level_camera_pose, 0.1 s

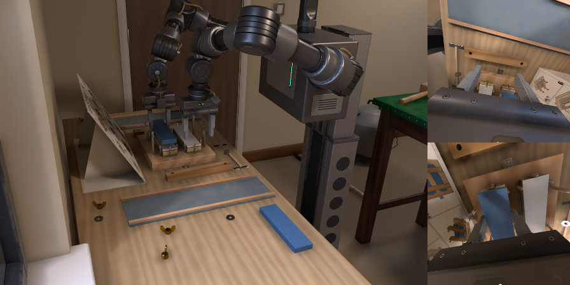R -188 564 1367, 0 100 0, 93 0 37, 51. L -38 510 1168, 0 100 0, -93 0 -37, 74. Base. Camera 661, 1 42 91, 100 -2 0
R453641592500600500593500537051 L491628542500600500407500463074 B500500500

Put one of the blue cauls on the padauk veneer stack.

R453644592500600499593500537041
